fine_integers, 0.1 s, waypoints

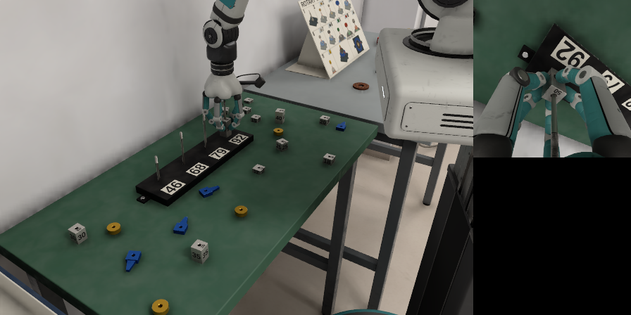R 518 -257 57, 0 0 -100, 65 76 0, 23, tips 0 -19 147, 21 -7 147, 12 17 146, -12 13 146, -18 -4 146. Base. Camera 240 763 599, 20 -83 -53, -97 -22 -2
51816,-25651,5685,10788,29505,-50,2255,0,-1922,14687,2110,-700,14658,1205,1667,14629,-1200,1345,14571,-1757,-406,14647,0,0,0

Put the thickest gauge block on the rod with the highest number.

51774,-25698,8752,10695,29564,-61,3811,0,-2851,14659,2875,-946,14626,1769,2394,14638,-1655,2281,14589,-2774,-893,14611,-30,-46,1
